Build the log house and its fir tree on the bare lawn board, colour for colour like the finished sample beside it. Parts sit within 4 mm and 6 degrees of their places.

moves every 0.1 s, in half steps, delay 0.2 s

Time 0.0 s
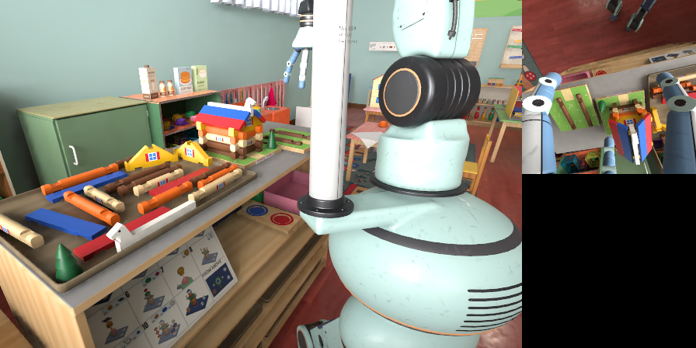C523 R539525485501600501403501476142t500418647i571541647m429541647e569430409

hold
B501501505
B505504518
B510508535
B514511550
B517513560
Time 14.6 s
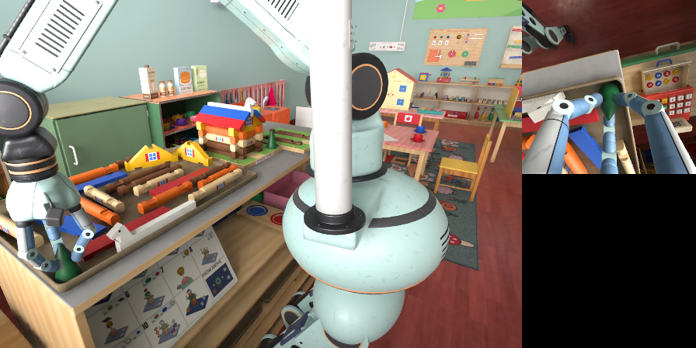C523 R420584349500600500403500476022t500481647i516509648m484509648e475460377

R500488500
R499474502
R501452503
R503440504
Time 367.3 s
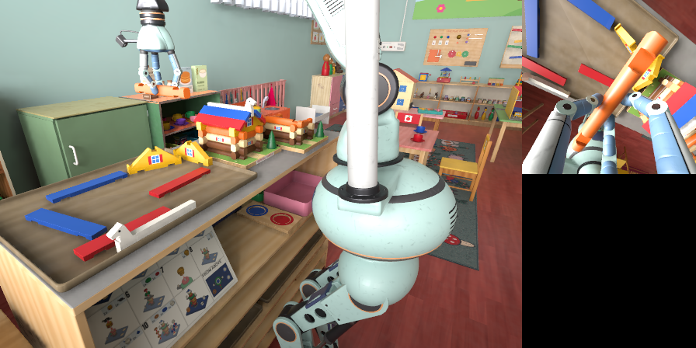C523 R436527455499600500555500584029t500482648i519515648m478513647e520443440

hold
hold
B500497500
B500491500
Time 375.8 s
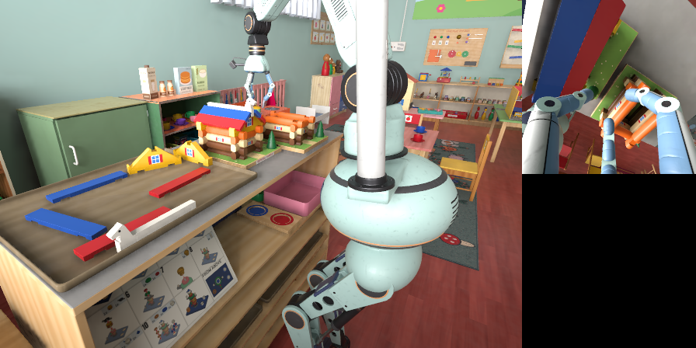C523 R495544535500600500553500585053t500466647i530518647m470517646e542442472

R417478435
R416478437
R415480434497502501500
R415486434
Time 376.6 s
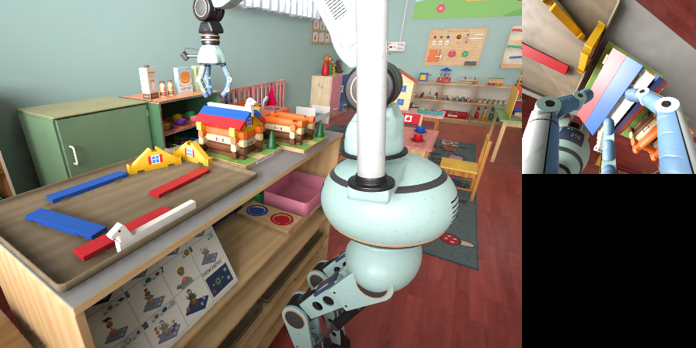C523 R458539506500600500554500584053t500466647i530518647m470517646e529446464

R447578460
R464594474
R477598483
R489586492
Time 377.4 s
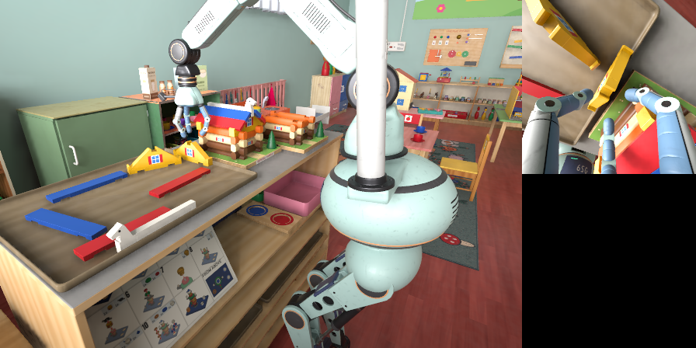C523 R445570495500600500555500584053t500466647i530518647m470517646e512460467

R502508501
hold
hold
R500500500
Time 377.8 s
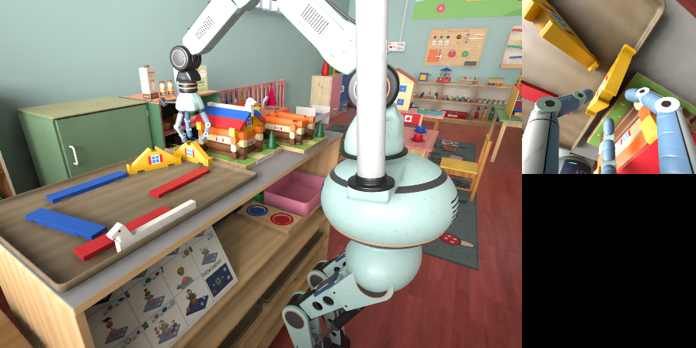C523 R445573495500600500555500584053t500466647i530518647m470517646e511460467

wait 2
R497514501
R495528502
R497532501
R500530500
R500526500
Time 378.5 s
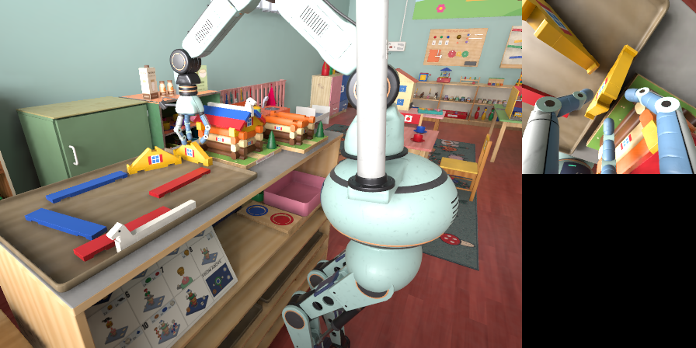C523 R444578495500600500555500584053t500466647i530518647m470517646e509463468

R500520500
R500512500
hold
hold
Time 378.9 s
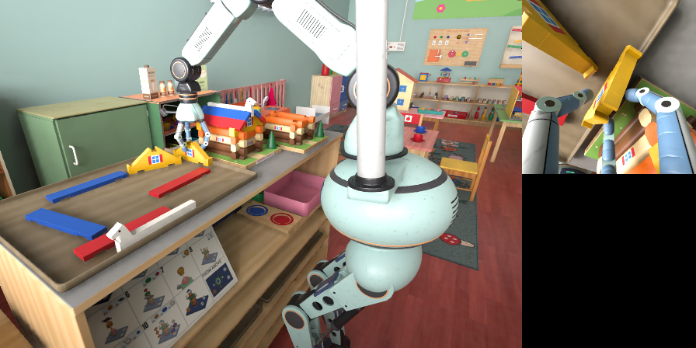C523 R444582495500600500555500584053t500466647i530518647m470517646e507465469

Rt500510500i491495500m509495500
Rt500517500i490494500m510494500
hold
hold
Rt500508499i496497500m504497500
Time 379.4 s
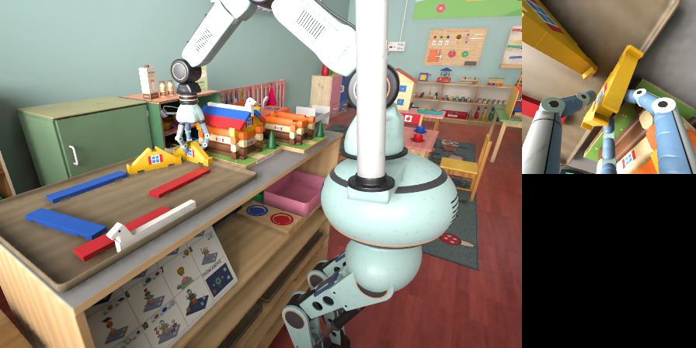C523 R444582495500600500555500584033t500478647i522513647m478513647e507465469

Rt500512497i495495499m506495499
Rt500515496i493493499m508493499
Rt500516494i493491497m508491497
Rt500517492i492488496m508489496
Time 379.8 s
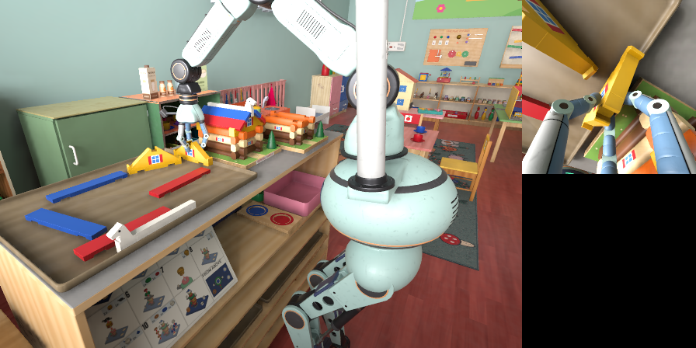C523 R444582495499600500555500584030t500480648i521514648m479514648e507465468

Rt500518490i493486494m507487494
hold
hold
hold
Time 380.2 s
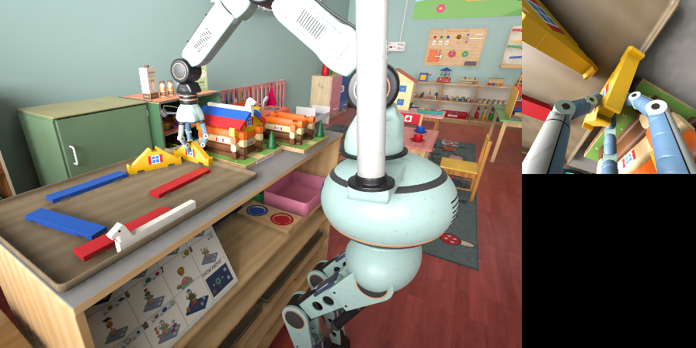C523 R444582495500600500555500584028t500481648i519514648m481514647e507465469

hold
R500488500
R500474500
R500454500
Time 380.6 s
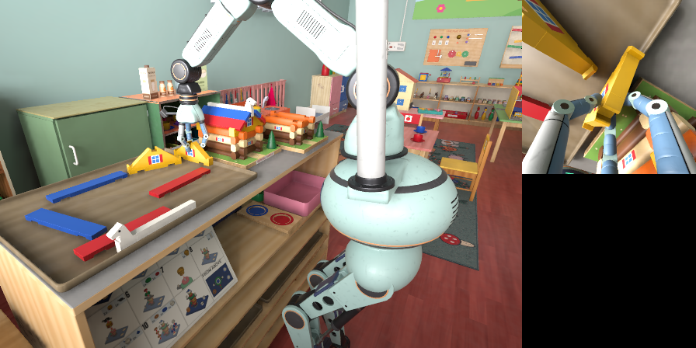C523 R444581495500600500555500584027t500481647i519513647m481513647e508465468

R501436503
R504416505
R508402507500498500500
R514398512500488500500
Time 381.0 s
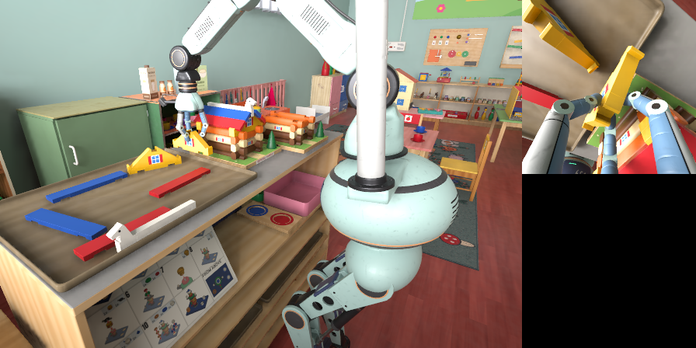C523 R445568496499600500555500584027t500481647i519513647m481513647e513458466

R519400519501480498500
R522408526501472498500
R526420528500466500500
R534430534500464500500
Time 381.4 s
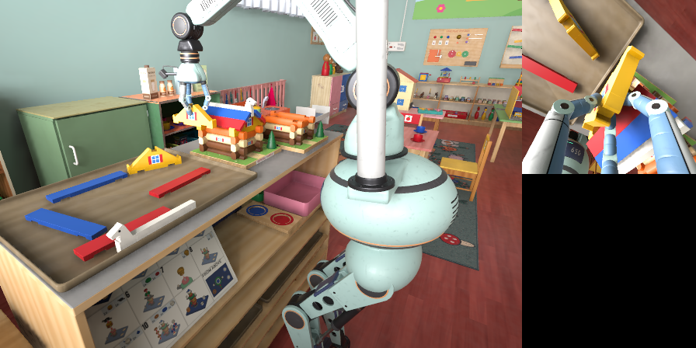C523 R449546500500600501542499591027t500481647i519513647m481513647e522450464

R542442541500464500500
R549454549500464500500
R552464555500464500500
R556480557501464498500
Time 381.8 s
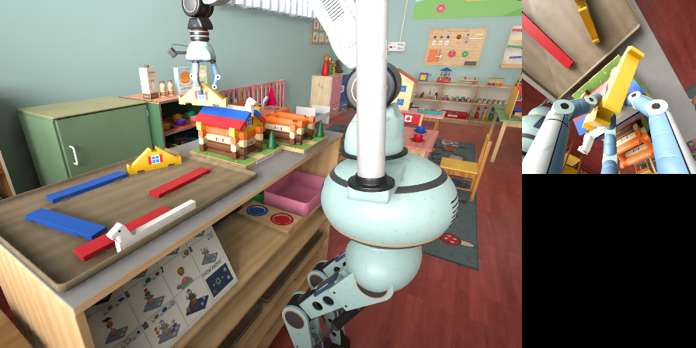C523 R459531510499600501512500599027t500481647i519513647m481513647e530445465

R557492558501464498500
R558498561500464500500
R560502562500464500500
R561506560503464499500
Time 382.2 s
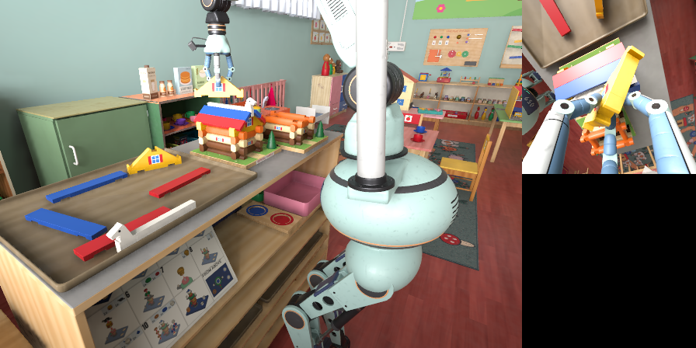C523 R470530522499600500488500599027t500481647i519513647m481513647e535443468

R559508559503462499500
R557506558500464500500
R558506561500464500500
R560506562503464499500
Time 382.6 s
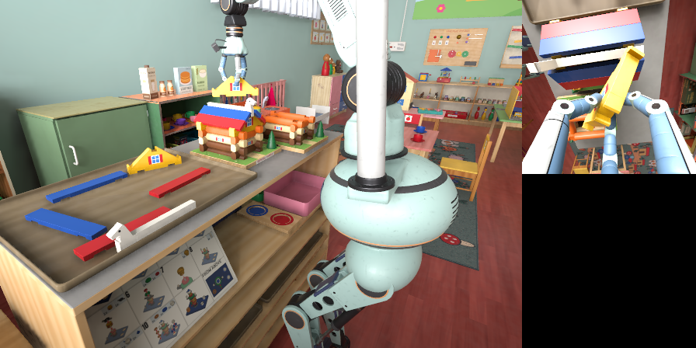C523 R483531535499600500461499592027t500481647i519513647m481513647e539443472

R558506561503464499500
R559508559500464500500
R561512560500462500500
R558518561503464499500
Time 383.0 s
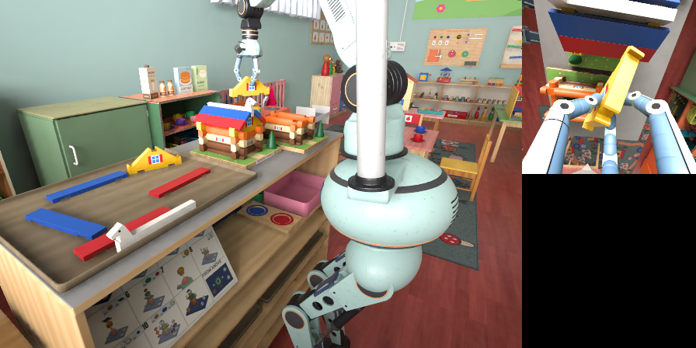C523 R497533549499600500437499578027t500481647i519513647m481513647e542445478

R558526561503466499500
R559544559501472498500
R554556556503478499500
R536560538502488501500
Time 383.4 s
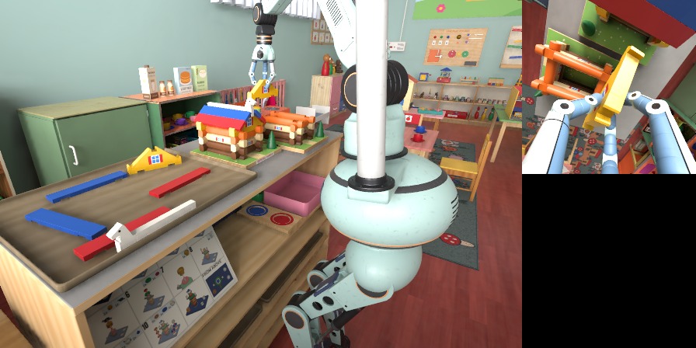C523 R510539562499600500420499560027t500481647i519513647m481513647e544449486

R519556519
R506542506
R502526501
R500514500
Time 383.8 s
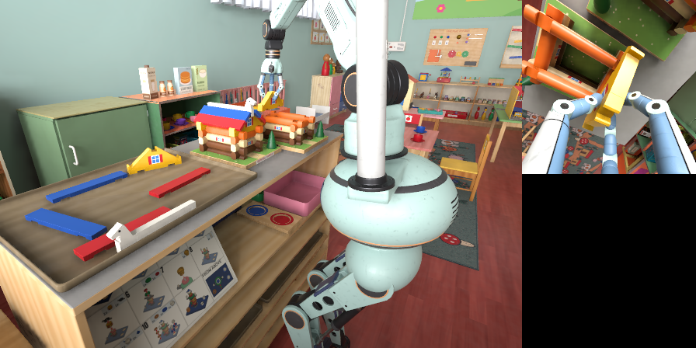C523 R515551568499600500417498555027t500481647i519513647m481513647e544453492

R501508498
hold
R500502500
hold
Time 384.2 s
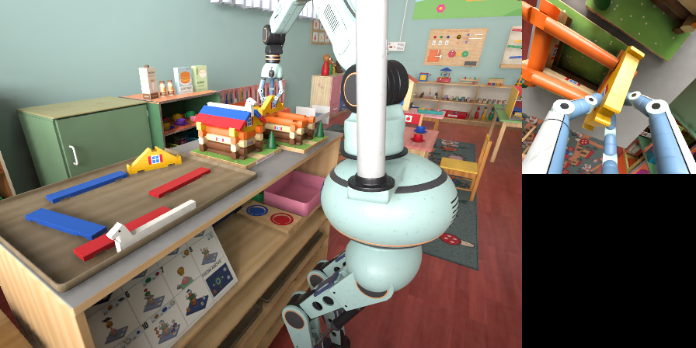C523 R515553567499600501417498556027t500481647i519513647m481513647e544454493

hold
hold
R499502502499500497500
R497506505500502496500
R498508504499502497500
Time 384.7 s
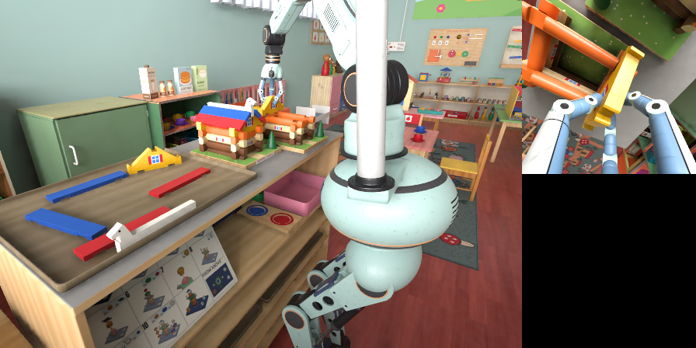C523 R515554568499600501417499556027t500481647i519513647m481513647e544454493

R498508499
R500508500
R500508500
R500508500
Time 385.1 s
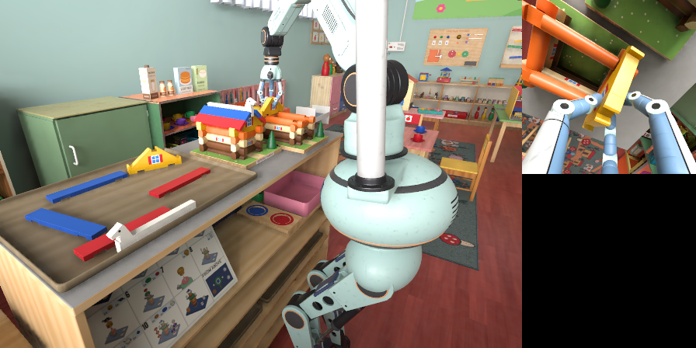C523 R515555568501600500417500556027t500481647i519513647m481513647e543456495

R500508500
R498508499500498500500
R499506497
hold
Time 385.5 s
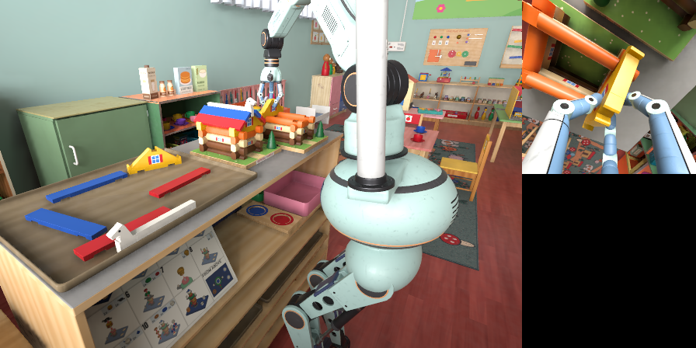C523 R515557568501600500417500556027t500481647i519513647m481513647e543456495

hold
hold
R498502499t500501500i500499500m499499500
R497500501t500499500i499500500m501500500
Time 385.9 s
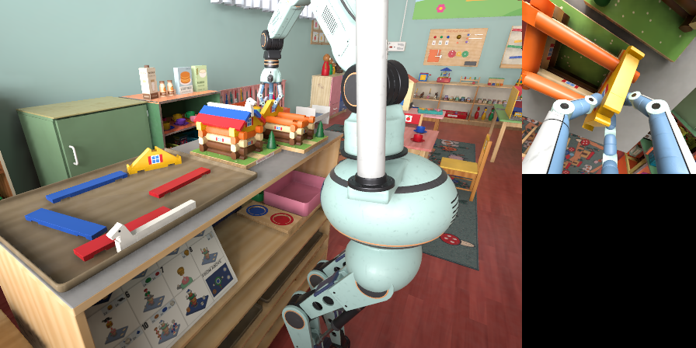C523 R515558568501600500417500556027t500481647i519513647m481513647e543456495

R496500503t500498500i502501500m498501500
R496498503t500497500i504502500m497502500
R497486501t500489499i510504500m490504500
R498468499t500484498i512505499m488505499
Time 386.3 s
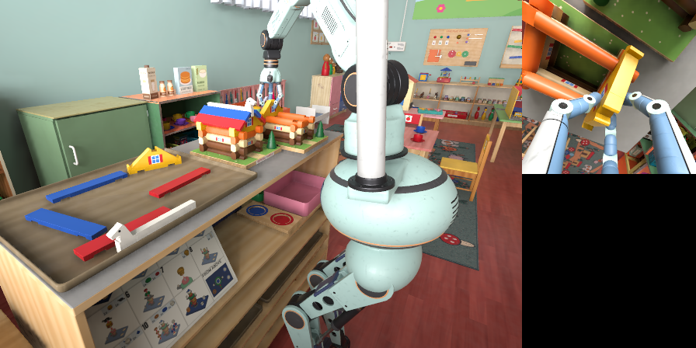C523 R514558568501600500417500556032t500478648i521515647m480515647e542456495

R490448493t500489499i507502500m492502500
R478434481t500496499
R457436461i500499500m500499500
R440448443500504500500
